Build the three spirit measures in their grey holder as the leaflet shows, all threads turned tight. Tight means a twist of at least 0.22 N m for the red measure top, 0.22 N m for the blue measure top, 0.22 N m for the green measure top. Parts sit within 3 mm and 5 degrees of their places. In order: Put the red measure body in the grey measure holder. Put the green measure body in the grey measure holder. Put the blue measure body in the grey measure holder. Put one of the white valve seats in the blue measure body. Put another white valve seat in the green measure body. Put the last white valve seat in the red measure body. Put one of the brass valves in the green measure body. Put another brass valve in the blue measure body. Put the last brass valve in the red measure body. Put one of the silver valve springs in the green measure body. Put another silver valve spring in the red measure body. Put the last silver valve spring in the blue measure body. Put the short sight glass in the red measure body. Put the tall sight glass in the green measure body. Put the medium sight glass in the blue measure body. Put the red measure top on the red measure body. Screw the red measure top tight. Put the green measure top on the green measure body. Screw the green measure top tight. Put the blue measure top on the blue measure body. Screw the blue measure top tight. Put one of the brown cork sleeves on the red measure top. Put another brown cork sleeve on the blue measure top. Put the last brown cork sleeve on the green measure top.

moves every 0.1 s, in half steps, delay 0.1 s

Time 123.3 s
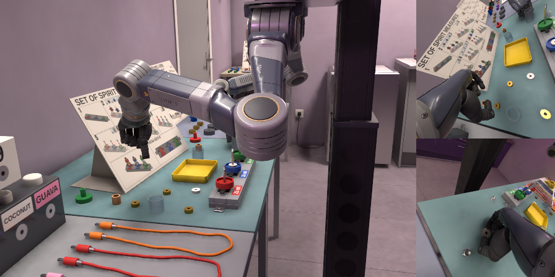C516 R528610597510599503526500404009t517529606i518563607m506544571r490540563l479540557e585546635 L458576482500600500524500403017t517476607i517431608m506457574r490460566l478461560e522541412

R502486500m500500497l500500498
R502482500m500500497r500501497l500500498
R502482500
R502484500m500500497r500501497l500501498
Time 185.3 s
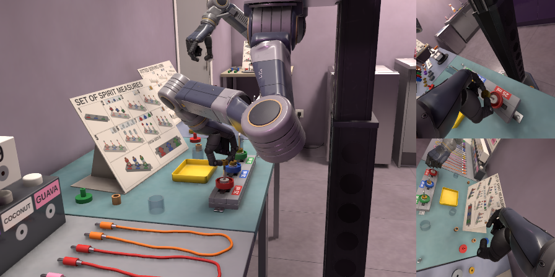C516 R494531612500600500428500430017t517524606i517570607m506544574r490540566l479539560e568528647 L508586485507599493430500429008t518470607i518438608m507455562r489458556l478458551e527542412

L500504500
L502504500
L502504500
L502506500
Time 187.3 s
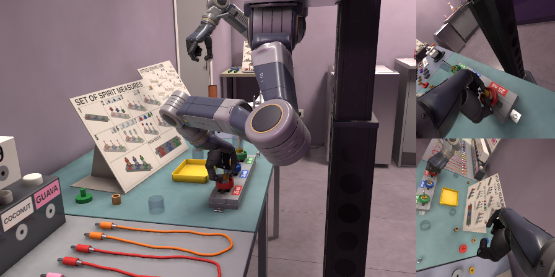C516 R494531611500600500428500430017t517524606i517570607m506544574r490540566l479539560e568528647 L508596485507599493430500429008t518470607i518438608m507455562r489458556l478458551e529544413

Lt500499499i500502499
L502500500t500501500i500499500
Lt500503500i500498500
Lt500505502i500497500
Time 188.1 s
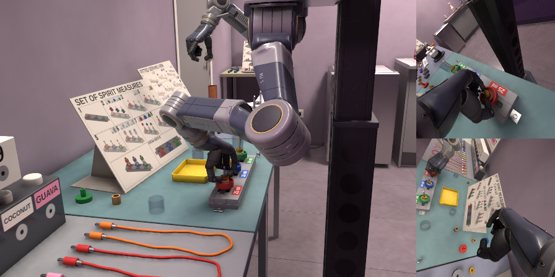C516 R494531611500600500428500430017t517524606i517570607m506544574r490540566l479539560e568528647 L508596485507600493430500429016t517475607i517432609m507456565r490459557l478459551e529545413

Lm500500506r500500503l501501506
Lm500499505r500500502
Lr500500502l500500504
Ll500500502
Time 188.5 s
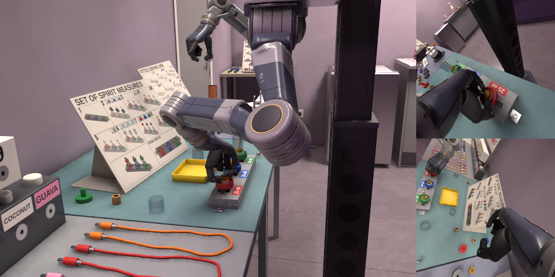C516 R494531611500600500428500430017t517524606i517570607m506544574r490540566l479539560e568528647 L508596485507600493430500429016t517475606i517431608m507456573r490459562l478460557e529545413

Lr500500502
Lr500500502l501500501
L502496498
L502486498r500500502
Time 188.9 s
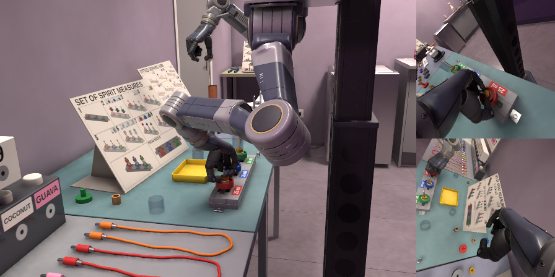C516 R494531611500600500428500430017t517524606i517570607m506544574r490540566l479539560e568528647 L508596485507600493430500429016t517475606i517431608m507456574r490459565l479461559e529544413

L502474500
L502458500
L502450498
L502454498
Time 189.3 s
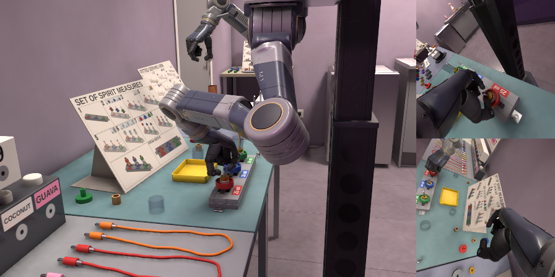C516 R494531611500600500428500430017t517524606i517570607m506544574r490540566l479539560e568528647 L507589485507600493430500429016t517475606i517431608m507456574r490460566l479461560e528543412

L502464500
L502472500
L502480500
L502490498
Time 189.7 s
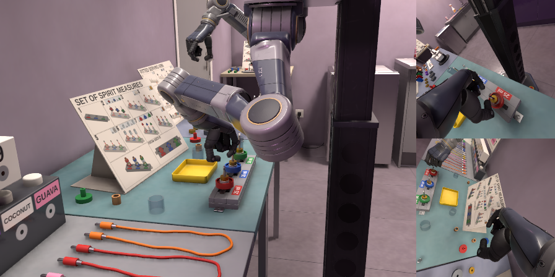C516 R494531611500600500428500430017t517524606i517570607m506544574r490540566l479539560e568528647 L508581485507600493430500429016t517475606i517431608m507456574r490460566l479461560e526541412

L502496498
hold
hold
Li500500501
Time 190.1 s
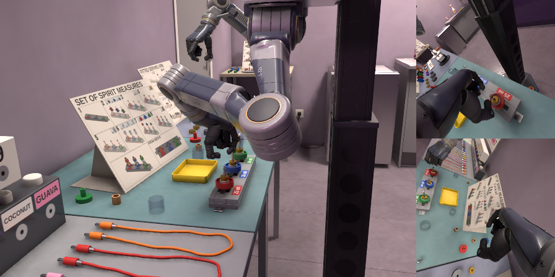C516 R494531611500600500428500430017t517524606i517570607m506544574r490540566l479539560e568528647 L508580485507600493430500429016t517475606i517431608m507456574r490460566l479461560e526541412

Lt501502504i500496507m499500506
Lt501513515i501483516m499498523
Lt501525518i504471516m498475543
Lt499532513i504470509m500443544
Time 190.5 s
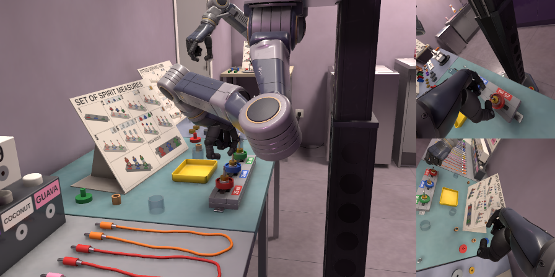C516 R494531611500600500428500430017t517524606i517570607m506544574r490540566l479539560e568528647 L508580485507599493430500429022t518478611i517426616m506457582r490460566l479461560e526541412

Lt500524504i505483502m499441528
Lt497512499i504493499m502466508
Lt498505498i503497499m501484499
hold
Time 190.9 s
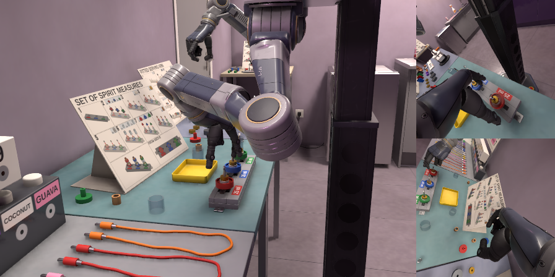C516 R494531611500600500428500430017t517524606i517570607m506544574r490540566l479539560e568528647 L508580485507600493430500429096t517510624i522397625m505399626r490460566l479461560e526541412

Lm501495500
hold
hold
hold
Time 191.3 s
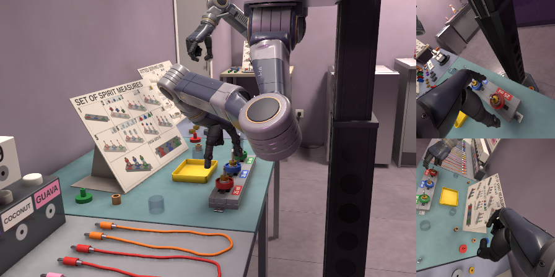C516 R494531611500600500428500430017t517524606i517570607m506544574r490540566l479539560e568528647 L508580485507600493430500429096t515512623i524396625m506394625r490460566l479461560e526541412

hold
hold
hold
hold
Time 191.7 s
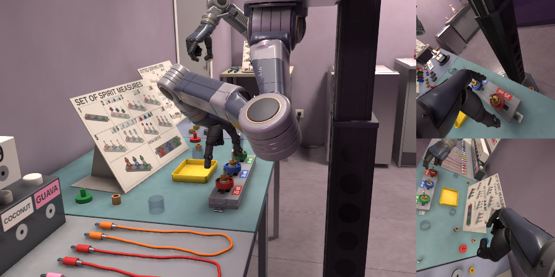C516 R494531611500600500428500430017t517524606i517570607m506544574r490540566l479539560e568528647 L508580485507600493430500429096t515512623i524396625m507394625r490460566l479461560e526541412

hold
hold
hold
hold
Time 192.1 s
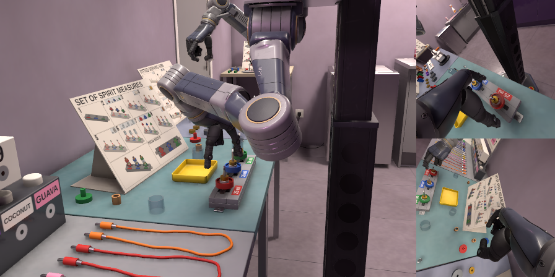C516 R494531611500600500428500430017t517524606i517570607m506544574r490540566l479539560e568528647 L508580485507600493430500429096t515512623i524396625m507394625r490460566l479461560e526541412

hold
hold
hold
hold
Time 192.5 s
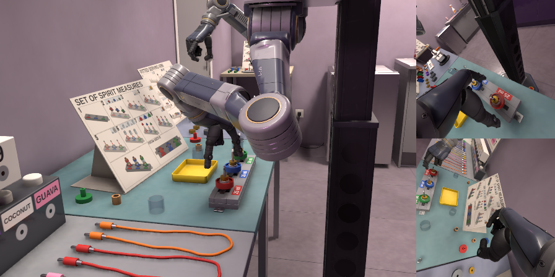C516 R494531611500600500428500430017t517524606i517570607m506544574r490540566l479539560e568528647 L508580485507600493430500429096t515512623i524396625m507394625r490460566l479461560e526541412

hold
hold
hold
hold
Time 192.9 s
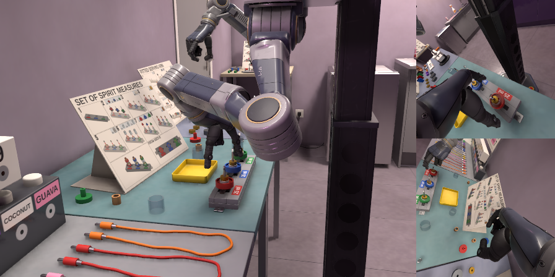C516 R494531611500600500428500430017t517524606i517570607m506544574r490540566l479539560e568528647 L508580485507600493430500429096t515512623i524396625m507394625r490460566l479461560e526541412

hold
hold
hold
L503490516t500490502i500504501m500504500
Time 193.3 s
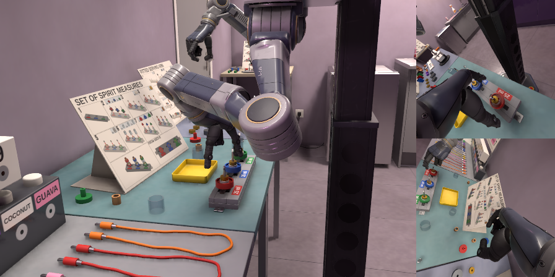C516 R494531611500600500428500430017t517524606i517570607m506544574r490540566l479539560e568528647 L508580485507600493430500429096t515512623i524396625m507394625r490460566l479461560e526541412

L506482534t500482502i500512501m500512500
L507480554i500511500m500512500
L510478572502500502500t500487500m500512500
L512476587t499488500i500507499m500512500
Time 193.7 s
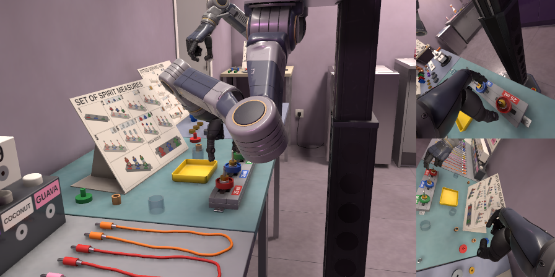C516 R494531611500600500428500430017t517524606i517570607m506544574r490540566l479539560e568528647 L508577492507599493430500429077t516497625i523407627m506404625r490460566l479461560e518543415

L513478595502500502500t499486500i500511500m500512500
L513480599502500504500t500485500i500512500m500512500e402512577
L513482601t500489500i500511500m500512500e406506587
L515488601504500502500t500491500i500512500m500512500e421504594
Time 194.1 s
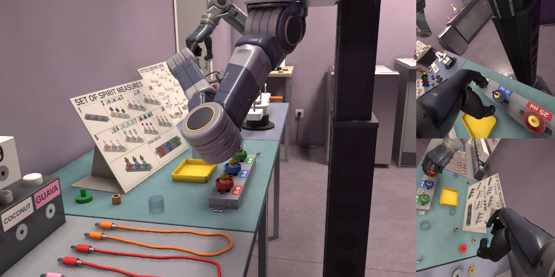C516 R494531612500600500428500430017t517524606i517570607m506544574r490540566l479539560e568528647 L511572513505600494430499429049t515482625i523418626m506418625r490460566l479461560e498547429

L515498601506500504500t500498500i500512500m500512500e435502593
L517512595t500498500i500505500m500505500
L520526587t500498500i500505500m500505500
L534536580504500504500t500495499i500502499m500501499r500500499l500500499
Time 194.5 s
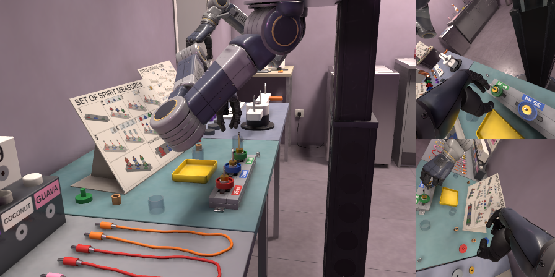C516 R494531612500600500428500430017t517524606i517570607m506544574r490540566l479539560e568528647 L514572536504600495430499429029t515476625i524431626m506431625r490460566l479461560e482548451

L548540574t500498500i500503500m500502500r501500500
L561540567504498504500t501496499m500502499
L569538563t500501500m500501500r500500501
L567538555504500502500l500500501
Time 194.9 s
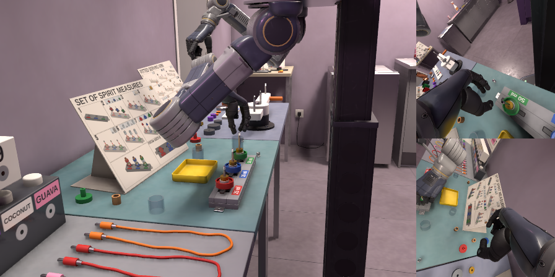C516 R494531612500600500428500430017t517524606i517570607m506544574r490540566l479539560e568528647 L524580553502600497430499429024t515472624i524433625m506433625r491460566l479461559e481552469

L560542545504500502500e515514551
L548546534504500504500
L533548522
L519542511
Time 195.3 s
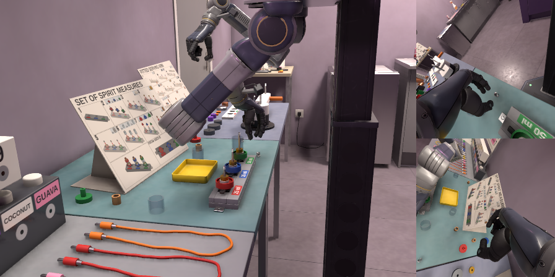C516 R494531612500600500428500430017t517524606i517570607m506544574r490540566l479539560e568528647 L539591565500600498430499429024t515473624i524433626m506434625r490460567l478461560e485556482

L508534504
L502522500
L500512498502500500500
hold
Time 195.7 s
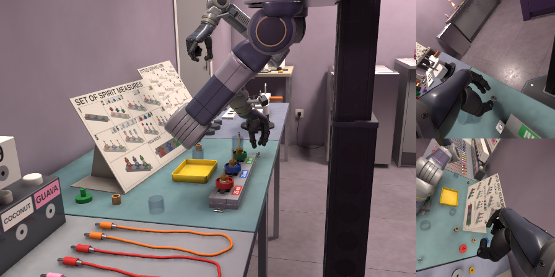C516 R494531612500600500428500430017t517524606i517570607m506544574r490540566l479539560e568528647 L540597566500600499430499429024t515473624i524433626m506434625r490460567l478461560e487558481

L502502498
hold
hold
hold
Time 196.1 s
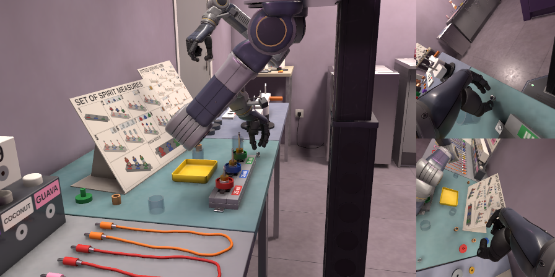C516 R494531612500600500428500430017t517524606i517570607m506544574r490540566l479539560e568528647 L540598566500600499430500429024t515473624i524433626m506434625r490460567l478461560e487558481

L500506498
L500512498502500502500
L500516496
L500516496
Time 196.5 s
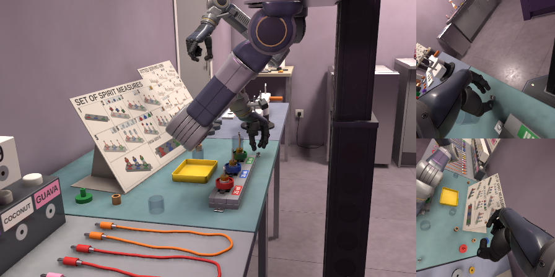C516 R494531612500600500428500430017t517524606i517570607m506544574r490540566l479539560e568528647 L540599566500600500430500429024t515473624i524433626m506434625r490460567l478461560e488559481

L502518498
L502518498
L502514498
L502508498
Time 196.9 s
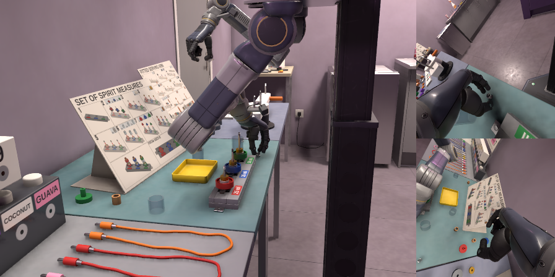C516 R494531612500600500428500430017t517524606i517570607m506544574r490540566l479539560e568528647 L540604566500600500430500429024t515473624i524433626m506434625r490460567l478461560e489560479

L502504498
hold
hold
Lt500497500i500505500m500503500
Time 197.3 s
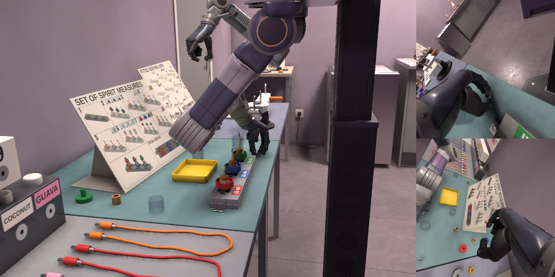C516 R494531612500600500428500430017t517524606i517570607m506544574r490540566l479539560e568528647 L540605566500600500430500429024t515473624i524433626m506434625r490460567l478461560e489560479

Lt500496500m500504500
Lt500496500i500506499m500504500
Lt500496500i500506499m500504500
Lt500497500i500505500m500504500
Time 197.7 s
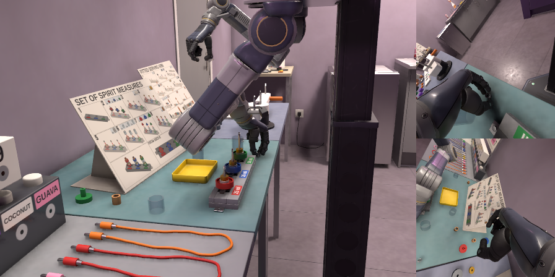C516 R494531612500600500428500430017t517524606i517570607m506544574r490540566l479539560e568528647 L540605566500600500430500429017t515470624i524438625m506437625r490460567l478461560e489560479

Lt500496500m500504500
Lt500496500i500504500m500504500
Lt500496500i500505500m500504500
Lt500501500i500505500m500505500
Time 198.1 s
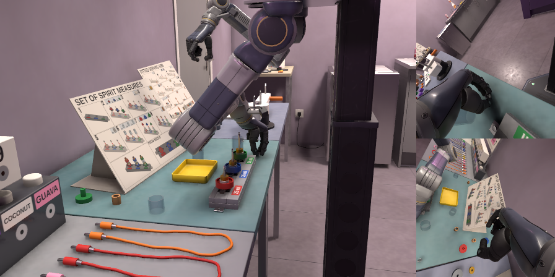C516 R494531612500600500428500430017t517524606i517570607m506544574r490540566l479539560e568528647 L540605566500600500430500429007t515466624i524444625m506442625r490460567l478461560e489560479

Lt500498499i500501499m500501499r500500499
Lt501492498i499501499m500502499r500500498l501500498
Lt501486496i499502498m500502498r500500497l501500497
L500498498m499504498r500500497
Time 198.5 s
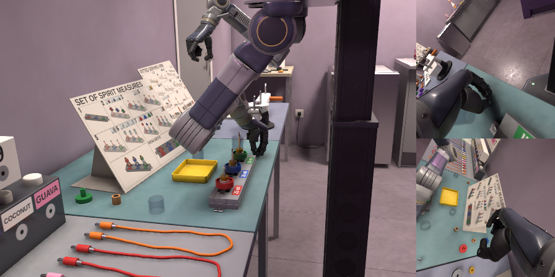C516 R494531612500600500428500430017t517524606i517570607m506544574r490540566l479539560e568528647 L540605566500600500430500429005t515465624i524445625m507443625r490460565l479461559e489560479

L500494498i499506498m499506497r500500497l501500497
L502486498t500491497r500500497
L502478498r500500497l501500498
L502474498r500500497l500500498
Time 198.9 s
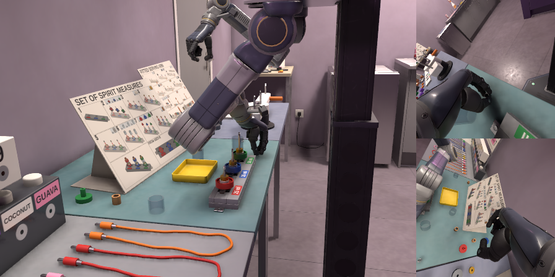C516 R494531612500600500428500430017t517524606i517570607m506544574r490540566l479539560e568528647 L540603566500600500430500429003t516463624i524446625m506443625r490460562l479461556e488560480

L502474498
L502476498r500499497l500500498
hold
L502496498i499504499r500499498l500499498
